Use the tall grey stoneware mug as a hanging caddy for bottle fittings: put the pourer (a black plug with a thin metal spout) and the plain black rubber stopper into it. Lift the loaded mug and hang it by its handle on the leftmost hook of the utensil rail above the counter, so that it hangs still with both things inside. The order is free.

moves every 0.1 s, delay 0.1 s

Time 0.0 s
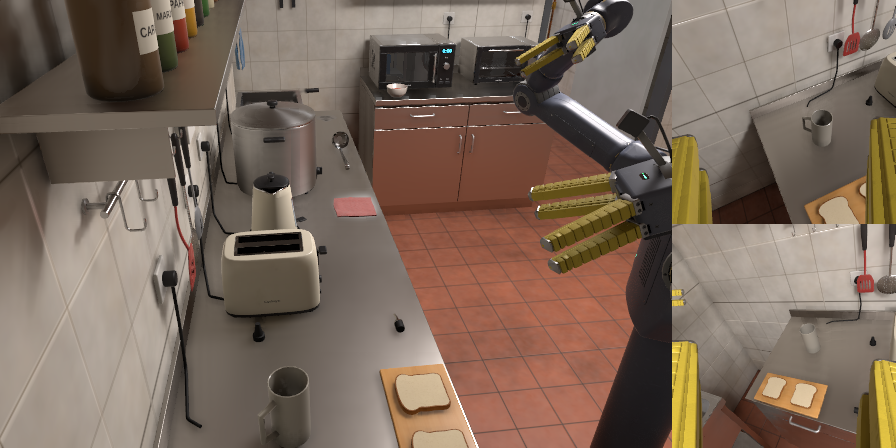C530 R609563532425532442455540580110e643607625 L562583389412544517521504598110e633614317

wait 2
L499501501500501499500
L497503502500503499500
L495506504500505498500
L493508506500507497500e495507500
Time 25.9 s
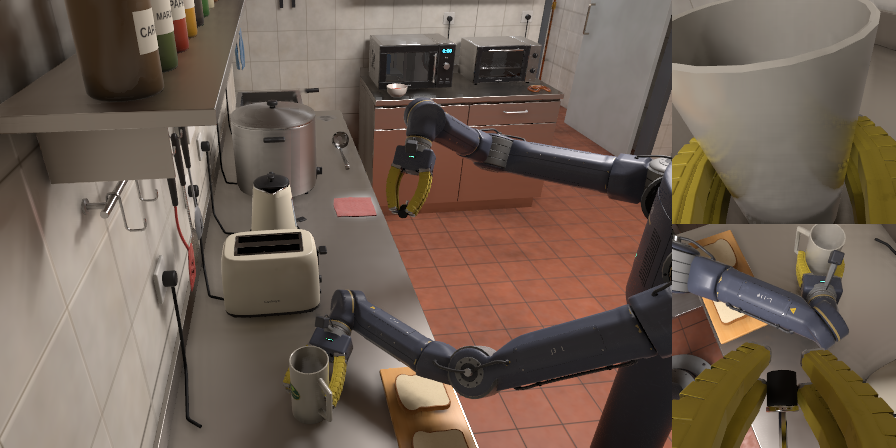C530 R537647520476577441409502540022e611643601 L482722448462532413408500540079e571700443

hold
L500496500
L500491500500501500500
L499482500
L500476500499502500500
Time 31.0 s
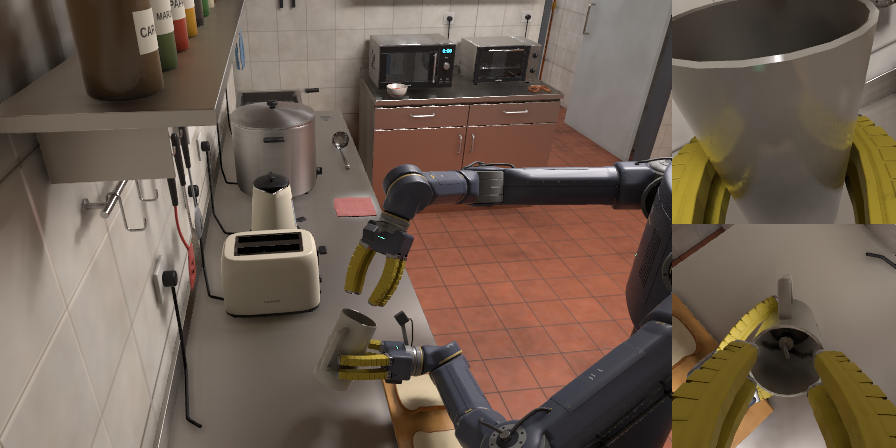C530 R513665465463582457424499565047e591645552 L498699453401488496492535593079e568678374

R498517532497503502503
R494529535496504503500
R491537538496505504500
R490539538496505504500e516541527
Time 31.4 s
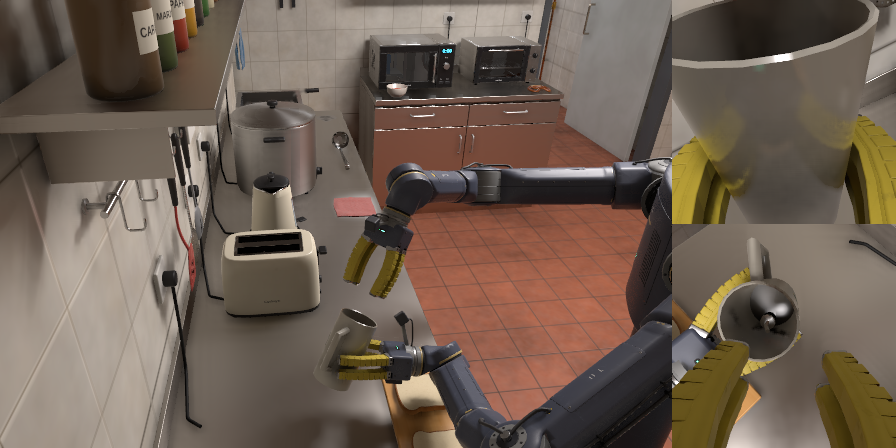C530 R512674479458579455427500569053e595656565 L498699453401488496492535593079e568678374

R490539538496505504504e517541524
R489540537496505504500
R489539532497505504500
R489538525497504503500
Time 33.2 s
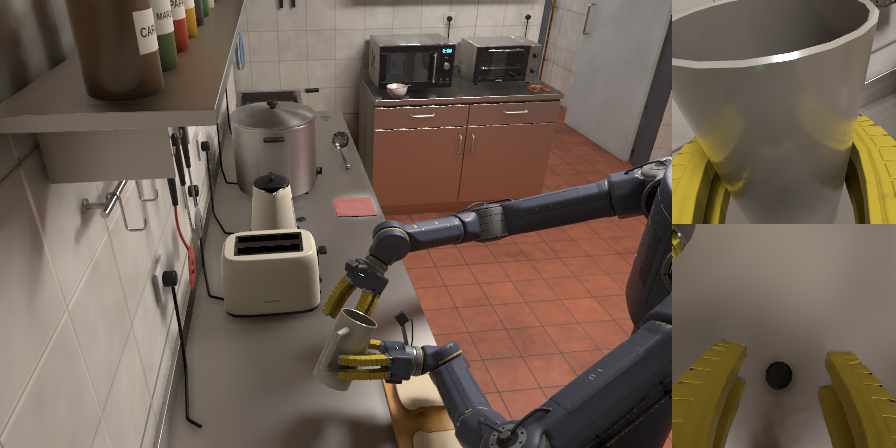C530 R499713498446571455435500576058e605683568 L498699453401488496492535593079e568678374

R498507498
R496510497
R495513496
R495514496
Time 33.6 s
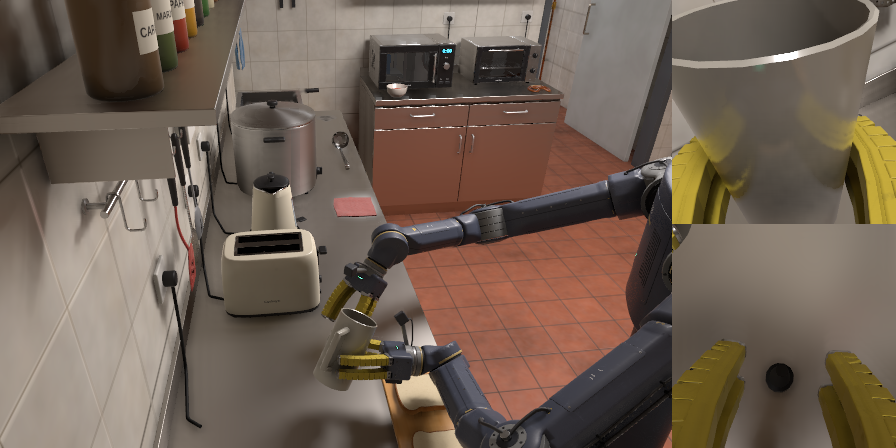C530 R498716497446571454435500576058e605685565 L498699453401488496492535593079e568678374

R495515496
R495514495499501500500
R495513495
R496511496500500500500
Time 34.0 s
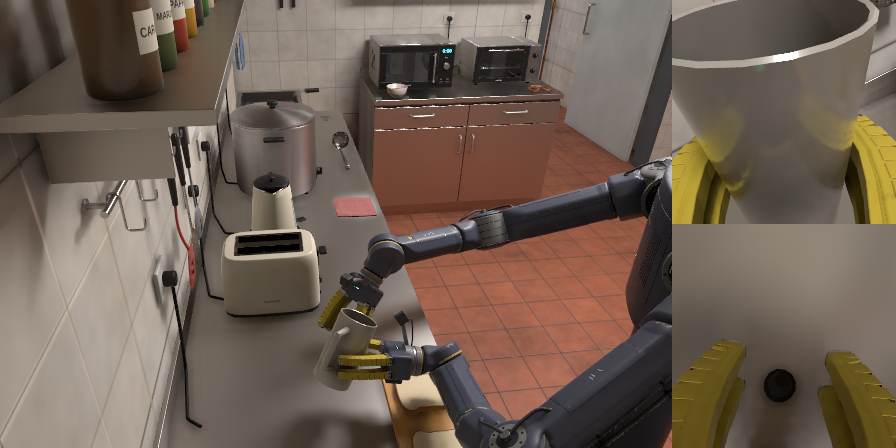C530 R496723495446571454436501577058e604687561 L498699453401488496492535593079e568678374

R497507497
R499505499
hold
R500501500
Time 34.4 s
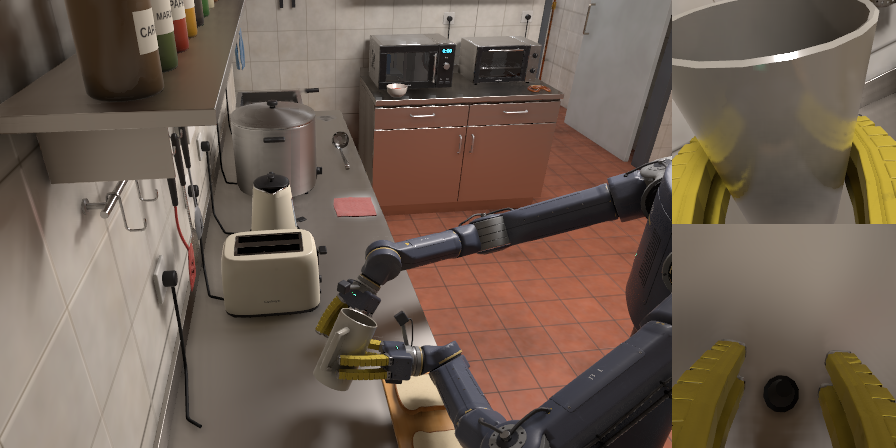C530 R495726494446571454436500576058e604687559 L498699453401488496492535593079e568678374

R500500500500500500460
R500500500500500500460
R500500500500500500460
hold
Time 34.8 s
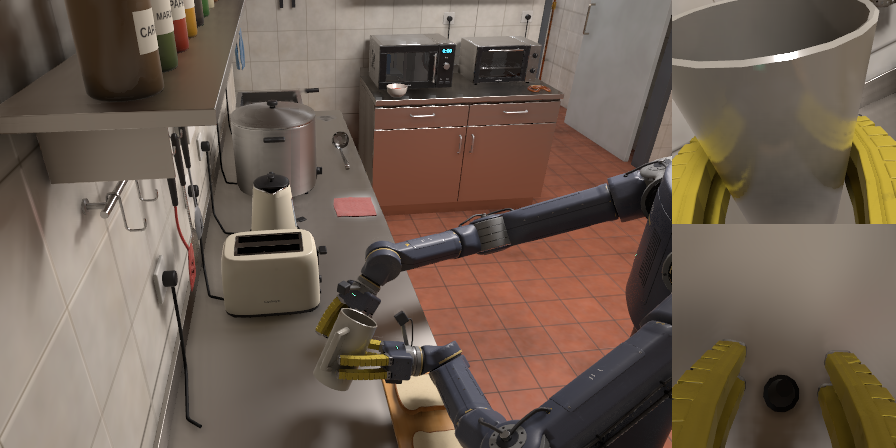C530 R495726494446571454436500576054e604687559 L498699453401488496492535593079e568678374

R500499500500500500464
hold
hold
hold
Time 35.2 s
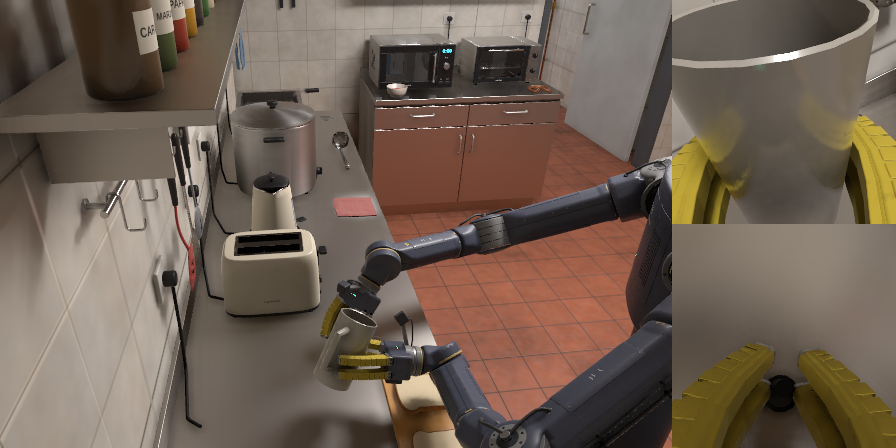C530 R495725494446571454436500576016e604687559 L498699453401488496492535593079e568678374

hold
R500500500500500500496
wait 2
R501497501e501503500
R502492501
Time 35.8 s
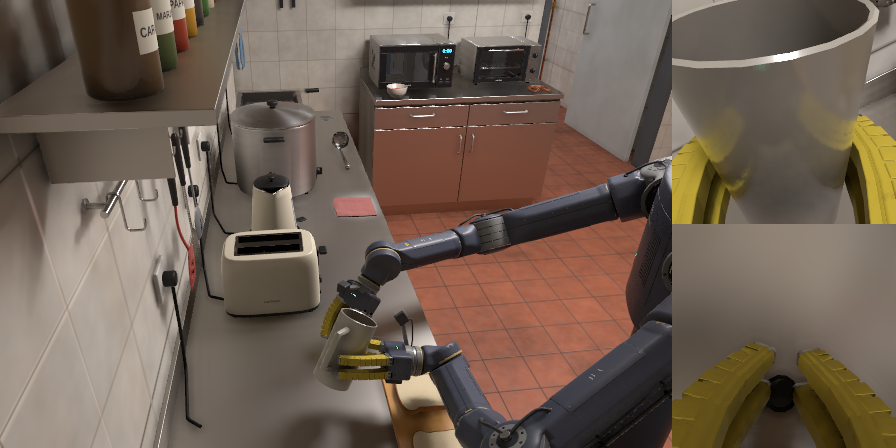C530 R495725494446571454436501576016e604687559 L498699453401488496492535593079e568678374

R503484502
R504475503
R506466502500499500500
R508459499500498500500
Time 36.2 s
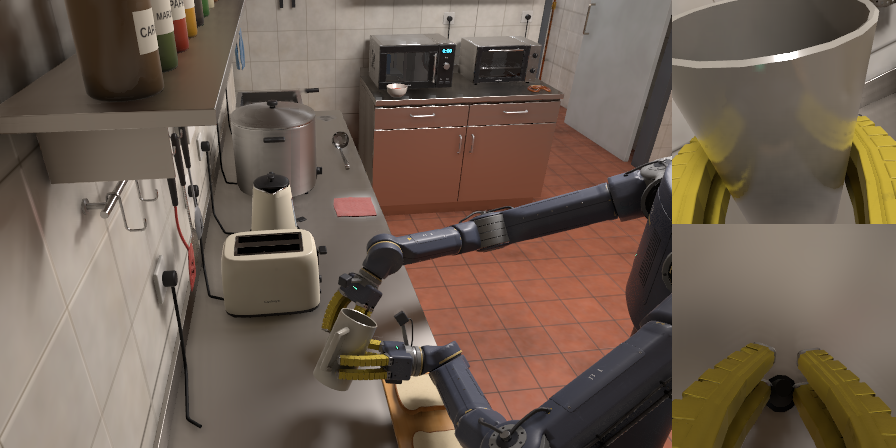C530 R496718495446571454436500577016e604684563 L498699453401488496492535593079e568678374

R510455496500498499500
R512453492501497499500
R514451487501496499500
R515450484501496499500
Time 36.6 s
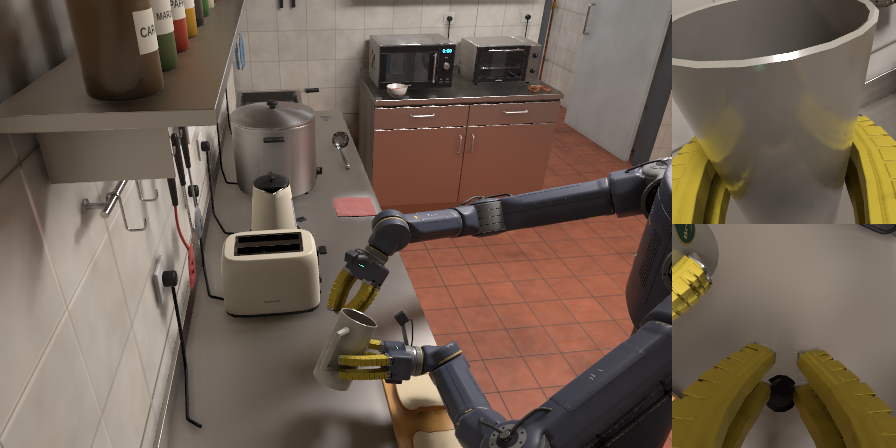C530 R501698492448571453433500574016e601674568 L498699453401488496492535593079e568678374

R515451483500496499500e491473500
R515450482500496499500e491472497
R515450482501496499500e491469496
R515449482501496499500
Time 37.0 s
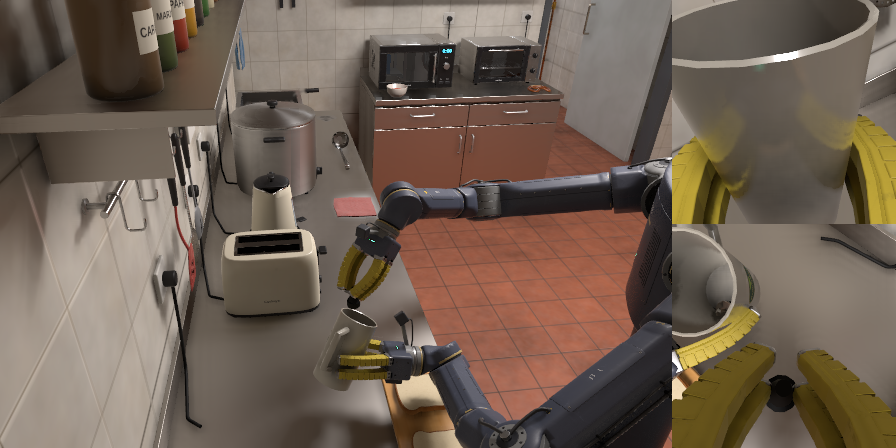C530 R507678485451572451429500571016e597661568 L498699453401488496492535593079e568678374

R515450481501496499500
R514453481500497499500
R512463479500497499500
R509476478500497500500
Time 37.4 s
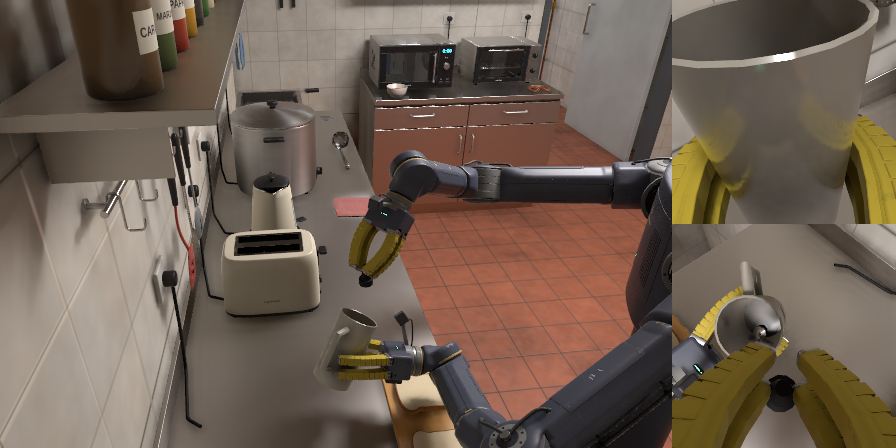C530 R513657477454573450426500567016e594647564 L498699453401488496492535593079e568678374

R504493475501497500500
R500507475501497500500
R495520477
R492527480500499500500e498519480
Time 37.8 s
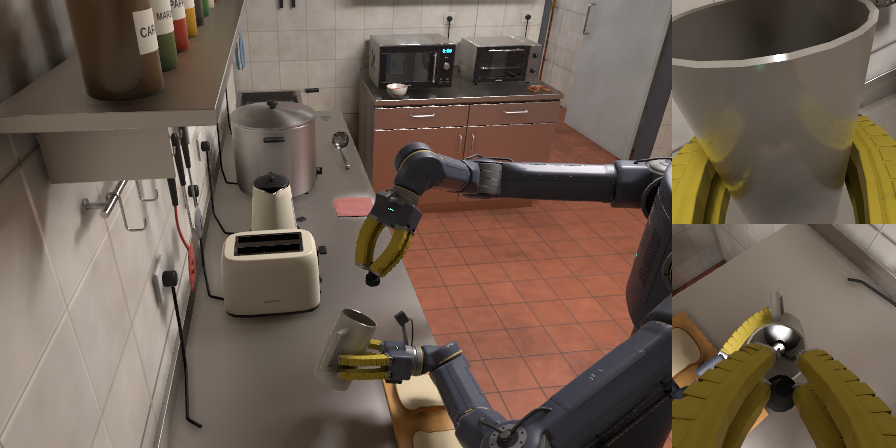C530 R514656467457574449423500564016e592646557 L498699453401488496492535593079e568678374

R491528484
R491525487
R491520492
R493515494
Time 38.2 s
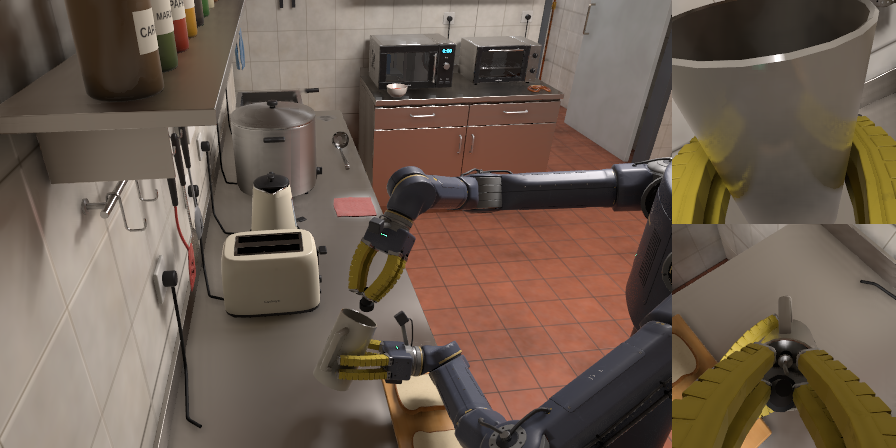C530 R511667461458574448423500563016e591653550 L498699453401488496492535593079e568678374

R496509496
R497505498
R498502499
R500501499
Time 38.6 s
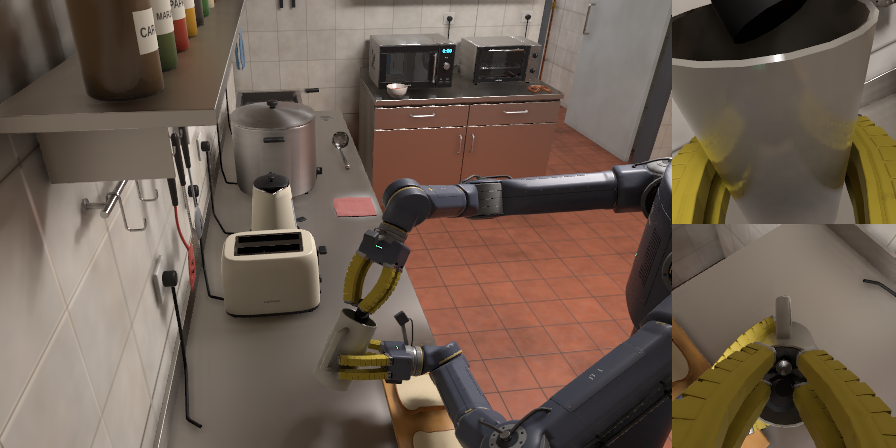C530 R509671459457574448423500563016e591654548 L498699453401488496492535593079e568678374

hold
hold
R500500500500500500518
hold
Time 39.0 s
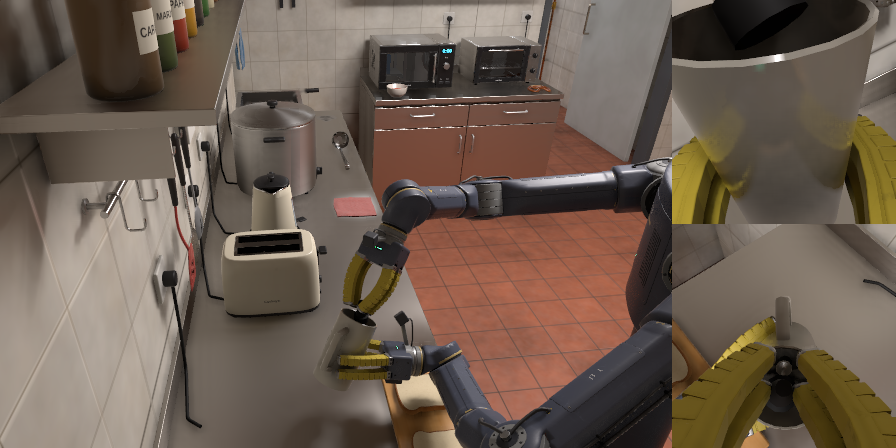C530 R509671459457574448423500563016e591654548 L498699453401488496492535593079e568678374

hold
hold
hold
hold
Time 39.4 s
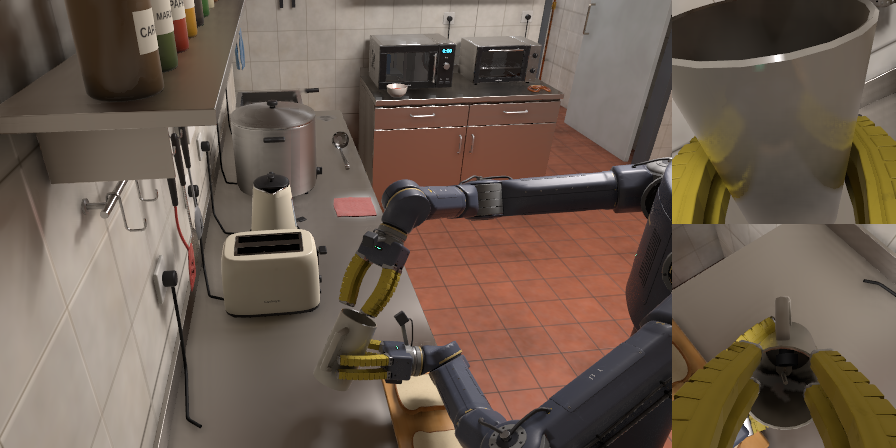C530 R509671459457574448423500563035e591654548 L498699453401488496492535593079e568678374

R501499500
R502496502
R504492504
R507486507
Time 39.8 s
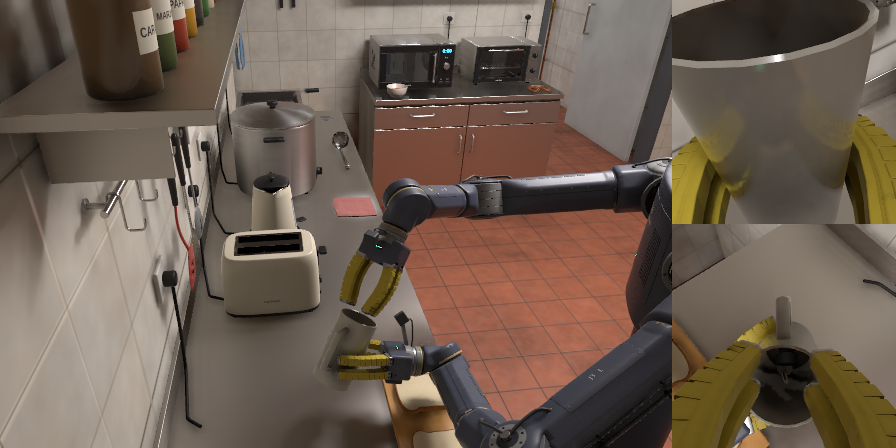C530 R510669460457574448423500563035e591654549 L498699453401488496492535593079e568678374

R510479509499500500513
R510468512498500501500 L500498500
R509460512497501503524 L498496499
R504454512495503506500e502489515 L495489496499498500500
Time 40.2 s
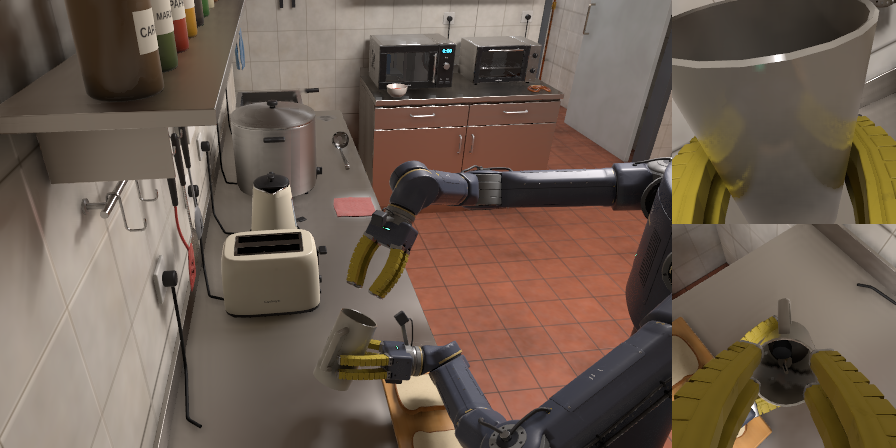C530 R513657464455572447423499564039e592648556 L497698453401488496492535593079e568678374

R500450509493503508531 L491482493498496500500
R494446508490504510500 L485472490497495499500
R491443506489505512517 L481464487496493499500
R489442506488505513500 L477456483495492499500e492476498
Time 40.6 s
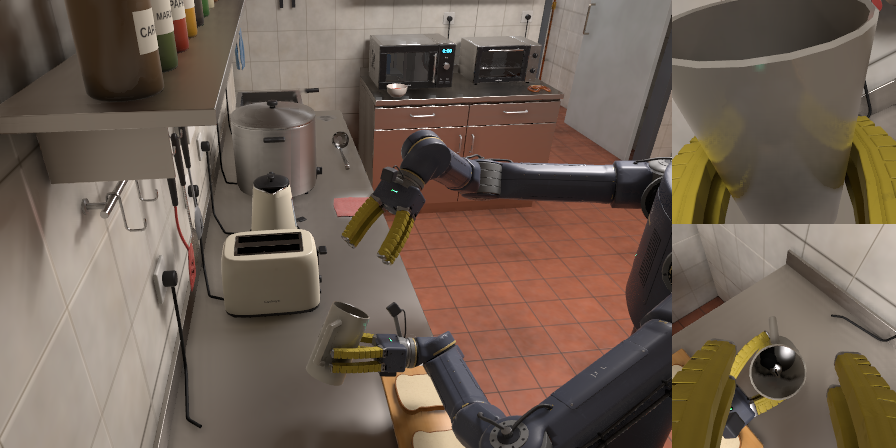C530 R511635468443558442427498569080e592645560 L492688448401489489485539591079e567673373

R488442505488505514513 L475453482495491500500e491473499
R487443506487506514500 L474450481495491500500e492473500
R488442505487506513514 L474451481495490499500e492475502
R489442506488506513500 L474451481494490499500e492475503
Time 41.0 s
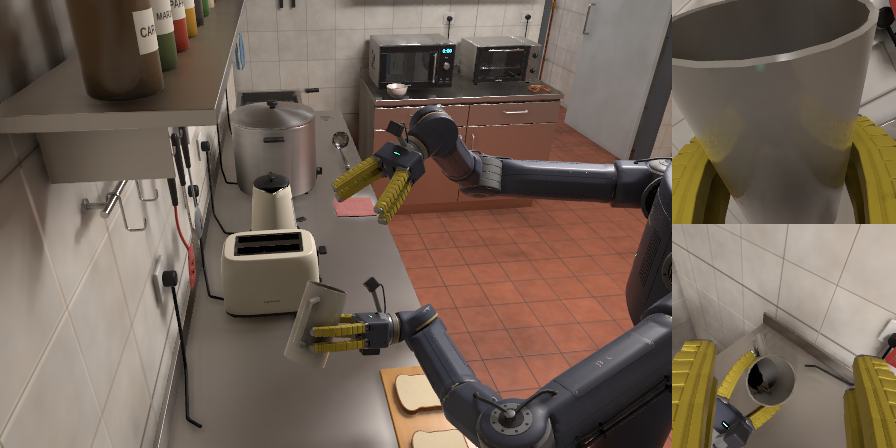C530 R507610470429535438434497575101e592642559 L481668440403489476474546585079e563662373

R489442505488505514510 L474451482494491499500e492475504
R488443506488505514500 L474451482495491499500e493474505
R489446506488506513500 L474451481495491499500e492474507
R491453505490505511500e499490493 L474450481494490500500e492474509
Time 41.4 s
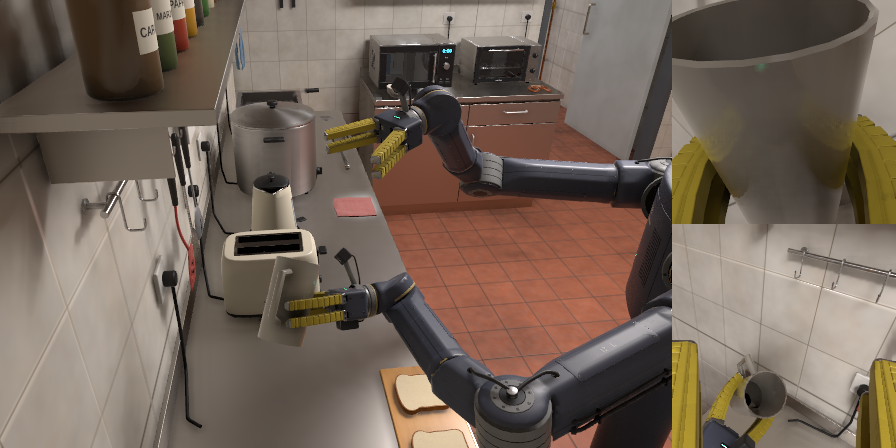C530 R502587473421511440440499580110e591639554 L470648432407488464464553577079e560651375

R492462504492504510500e499490495 L474450482494491500500e492474511
R494474503494503507500e499495495 L475451483495491499500e493474512
R497485501496502504500 L474452482495491499500e493474514
R499493500498501502500 L473458484495492499500e493475516
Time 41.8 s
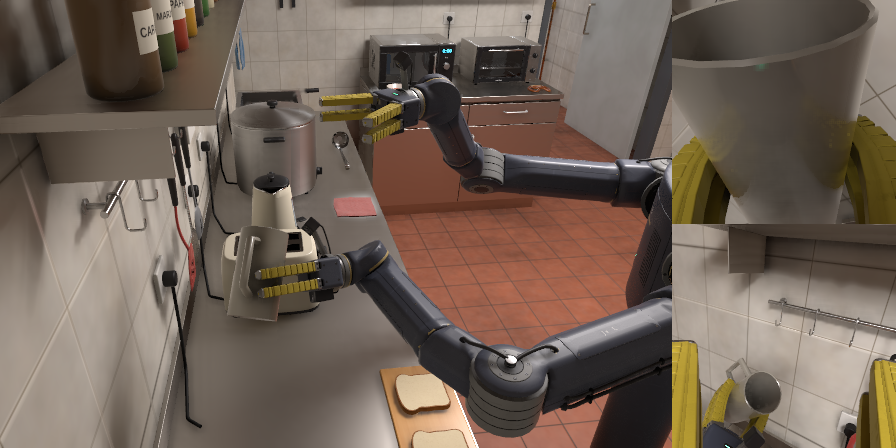C530 R499575474418498443443500582110e591636552 L459628424413486453454559567079e557641380

L471464488496493500500e493477519
L469474491497495500500
L468482494498497500500
L471491497
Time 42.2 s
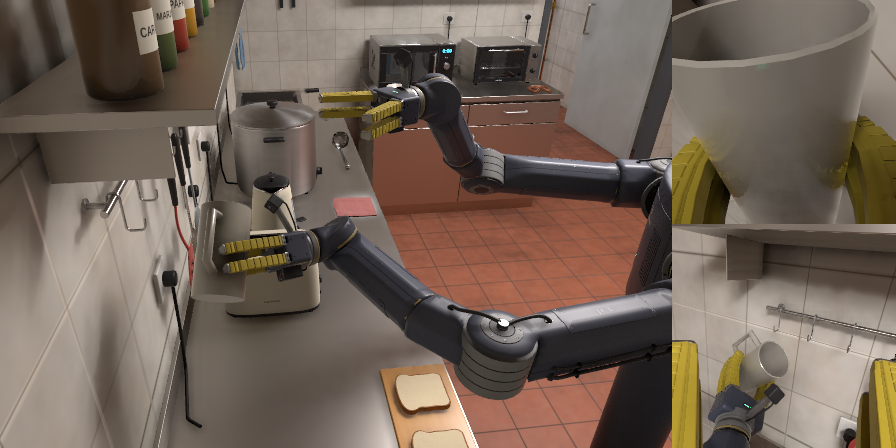C530 R499574474418497443443500582110e591636552 L446617420417485446449562560079e554633389

L476497500
L483500501
L489500501
hold
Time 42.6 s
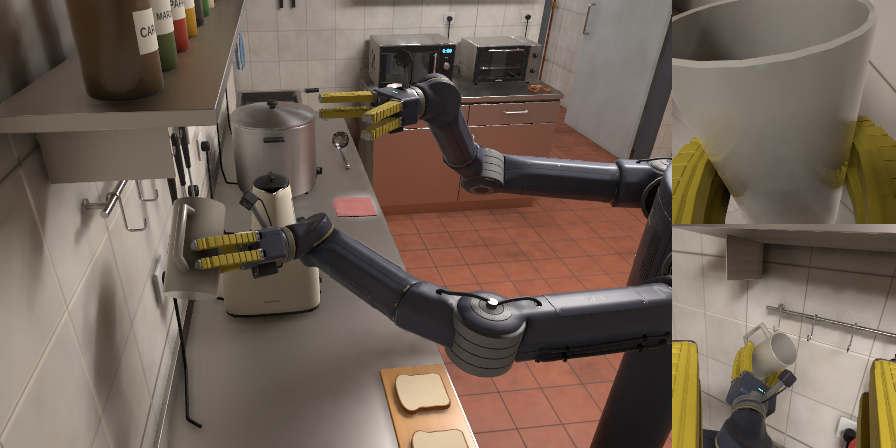C530 R499574474418497443443500582110e591636552 L438616419417484446449562560079e552631395

L499500501
hold
hold
hold
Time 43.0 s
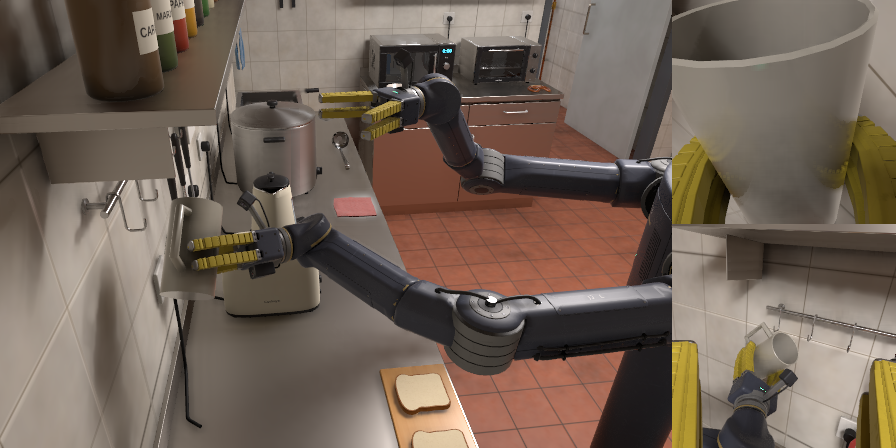C530 R499574474418497443443500582110e591636552 L437616419417484446449562560079e552631396

hold
L497499500499500500500
L494498499
L489497499499500501500
L485496498499499502500
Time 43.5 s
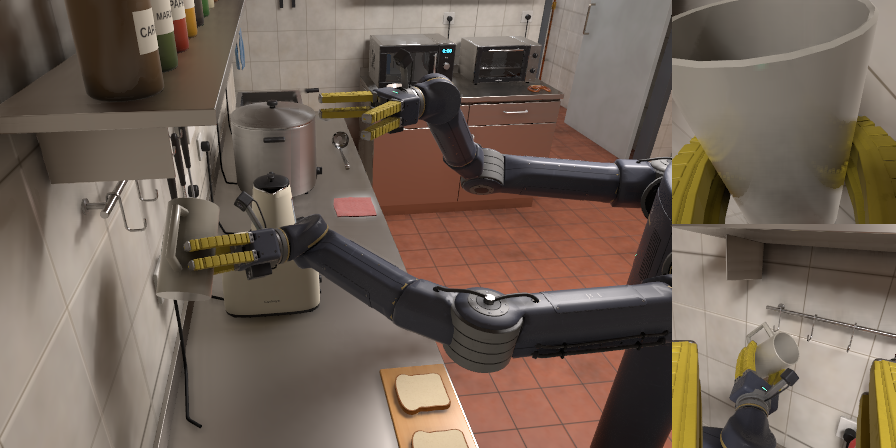C530 R499574474418497443443500582110e591636552 L436616419417484446449563559079e552631397

L482497498
L481497499499500501500
L483497499
L486498499
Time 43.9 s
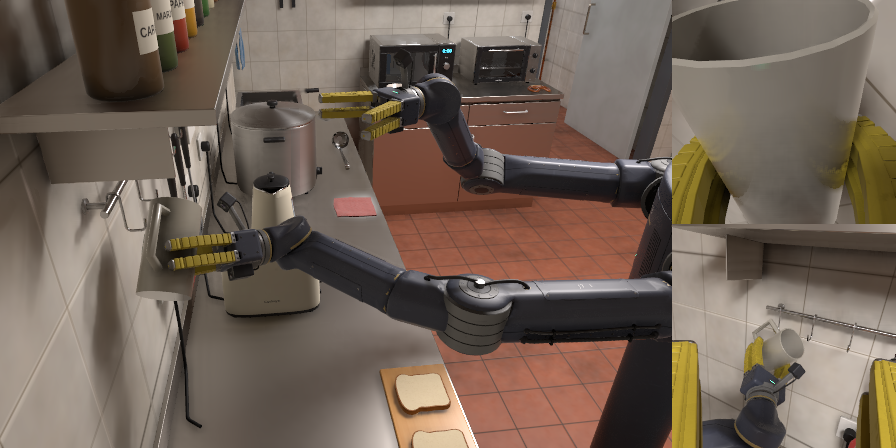C530 R499574474418497443443500582110e591636552 L427615418418481446447562558079e550630407

L487498500
L487498499
L488498500
L491499500
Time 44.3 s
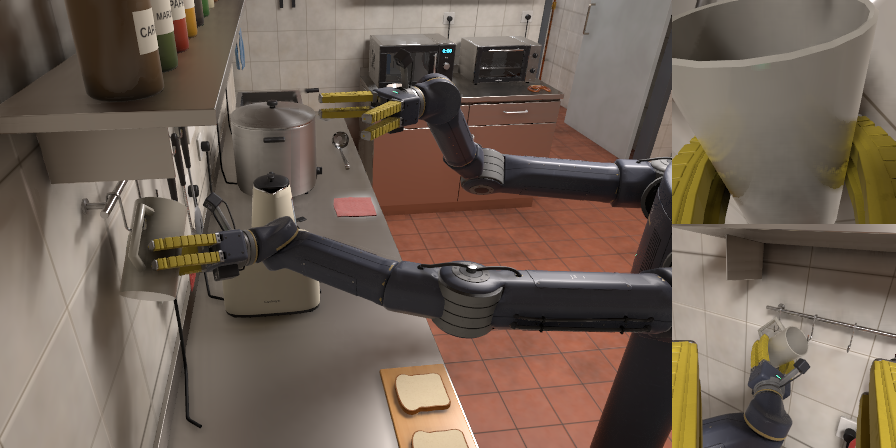C530 R499574474418497443443500582110e591636552 L422615418418481446448562558079e549630414

L494499500
L497501500
L499504499
L500507499
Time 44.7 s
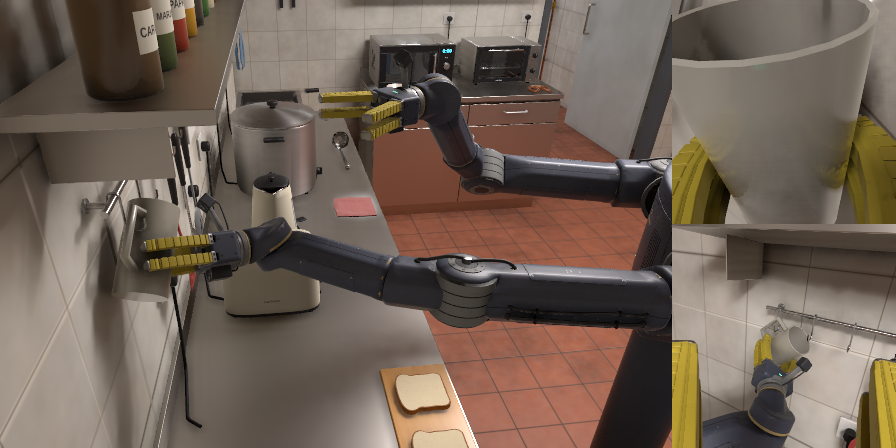C530 R499574474418497443443500582110e591636552 L420616418418481446448562558079e549630420

L500509499
L500511500
L500509500
L500506500
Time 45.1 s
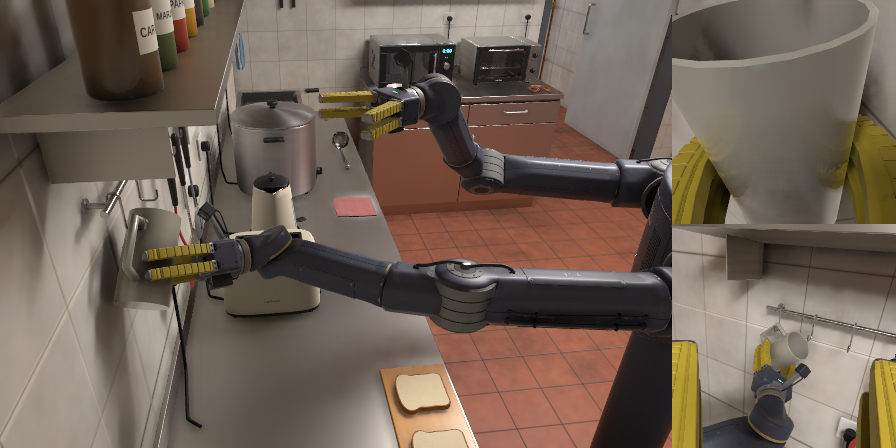C530 R499574474418497443443500582110e591636552 L419621418418481446448562558079e549633419

L501502499
L501502500
hold
hold
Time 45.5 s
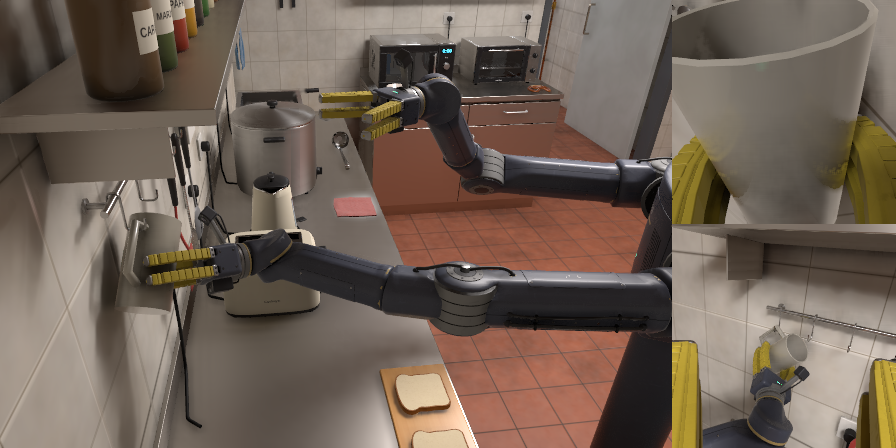C530 R499574474418497443443500582110e591636552 L420621417418482446448562558079e549633419

L500499500500500500500
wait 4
L500499500
hold
hold
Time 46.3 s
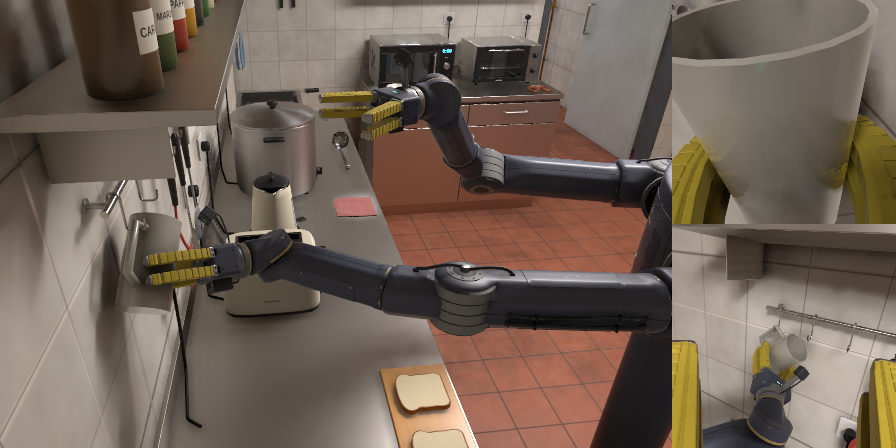C530 R499574474418497443443500582110e591636552 L420621417418482446448562558079e549633419

L500499500500500500523
L500500500
hold
hold
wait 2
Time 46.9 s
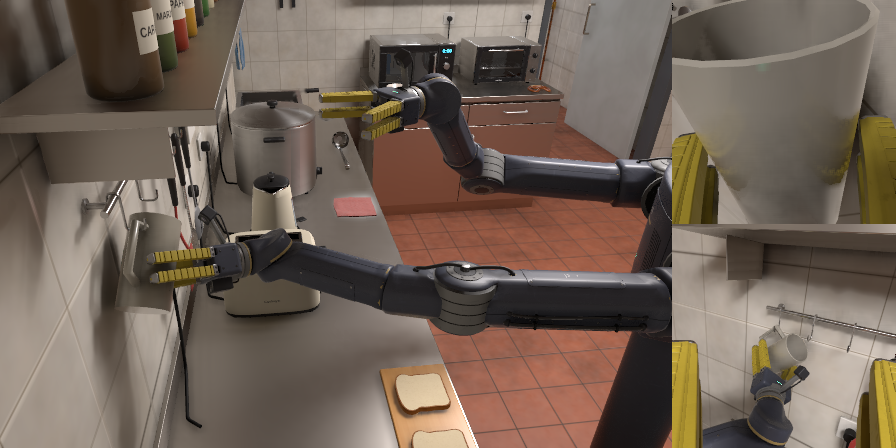C530 R499574474418497443443500582110e591636552 L420621417418482446447562559106e549633419

hold
L502501501
L504502503
L508503506499500500500
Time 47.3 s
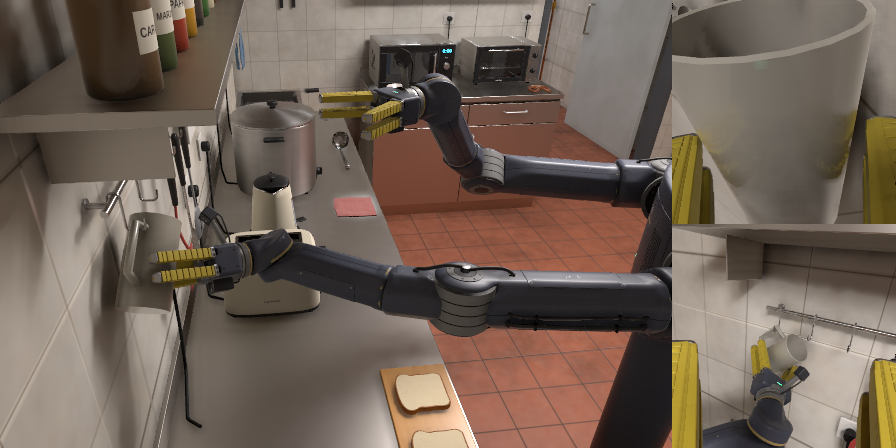C530 R499574474418497443443500582110e591636552 L421622418418482446448562558106e549633417

L512504509
L518505512
L524505514500500500503
L530506517
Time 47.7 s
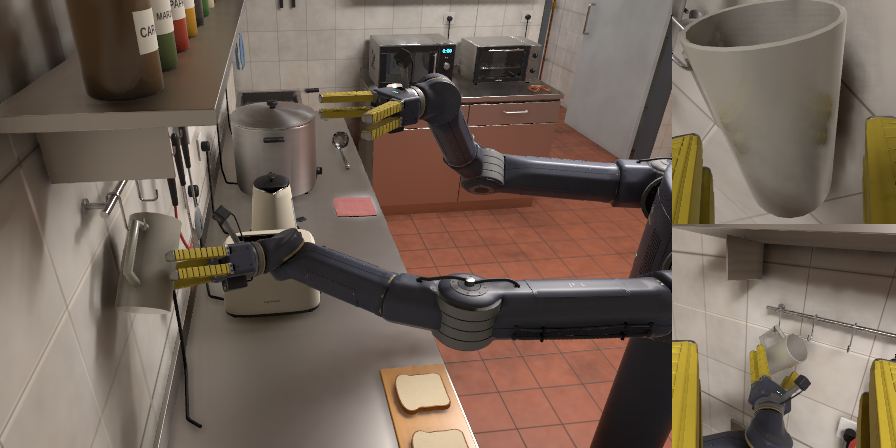C530 R499574474418497443443500582110e591636552 L428624423418481446448562558106e550635409

L535506518500499500504
L540505518
L543505518
L542505516e504511483
